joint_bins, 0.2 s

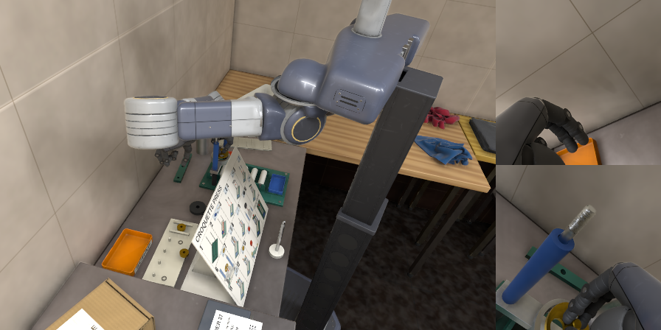R joints 59 35 -108 99 9 -55 39, 450 -81 934, 5 -1 -100, 94 34 4, 2, tips 15 37 124, 24 52 125, 5 56 125, -10 43 56, -22 41 51. L joints 49 93 -115 122 42 -81 115, 423 217 1078, -1 0 -100, -87 -50 0, 32, tips 15 -23 124, 23 -70 125, 6 -70 125, -10 -40 66, -21 -39 59. Torso joints 756. Base. Camera -123 825 1744, 34 -69 -63, -85 -52 10

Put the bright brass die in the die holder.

131 131 124 127 131 136 124 0 128 128 128 128 128 128 128 128 128 128 128 128 128 128 128 128 128 128 128 128 128 128 85 128 128 128 128 128 128 128 128 128 128 128 128 128 128 128 128 128 128 128
